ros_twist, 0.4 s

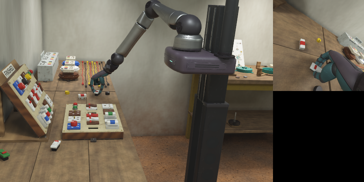R 453 -404 28, 0 0 -100, 93 -37 0, 20, tips 15 29 125, 23 64 126, 7 64 125, -10 40 66, -21 39 59. Base. Camera 549 1355 559, -18 -94 -28, -98 17 6

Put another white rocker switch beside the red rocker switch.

twist: {linear: {x: 0.004, y: 0.029, z: 0.111}, angular: {x: 0.00, y: 0.00, z: -0.20}}
gripper: {position: 0.005}
thumb: {thumb_x: 0.001, thumb_y: 0.019, thumb_z: -0.008}
index: {index_x: -0.001, index_y: -0.012, index_z: -0.003}
middle: {middle_x: 0.000, middle_y: -0.012, middle_z: -0.004}
ring: {ring_x: 0.000, ring_y: 0.000, ring_z: -0.010}
little: {little_x: 0.003, little_y: 0.001, little_z: -0.007}
cmd_vel: {linear: {x: 0.000, y: 0.000}, angular: {z: 0.000}}
